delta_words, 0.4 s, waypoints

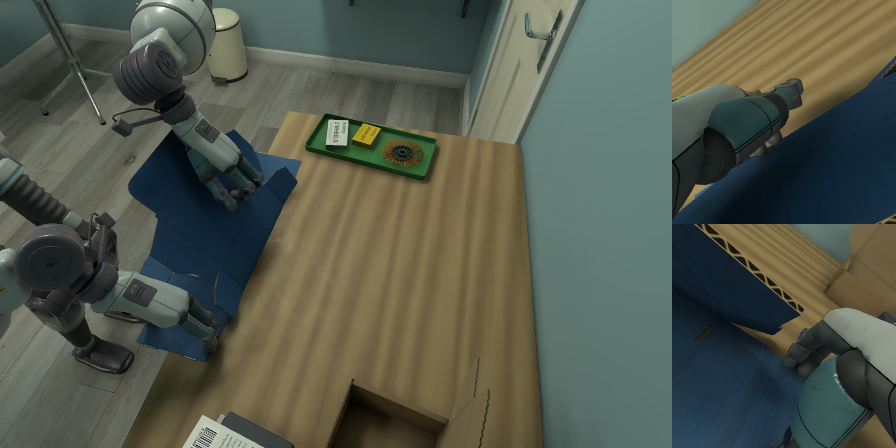R -280 707 323, 2 100 0, 97 -1 -26, 102, tips 21 -4 153, 30 118 154, 6 118 153. L -241 625 592, -14 99 4, -96 -15 25, 0, tips 83 -118 98, 33 -101 130, 6 -105 138. Base. Camera 1529, 0 78 63, 100 0 0

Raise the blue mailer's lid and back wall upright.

R left 2 down 16 tipaway 0 close 3t500503500i500499500m500499501 L right 2 down 47 near 1 tipnear 1 tipright 4t500500501i500500500m501501500 B500500500
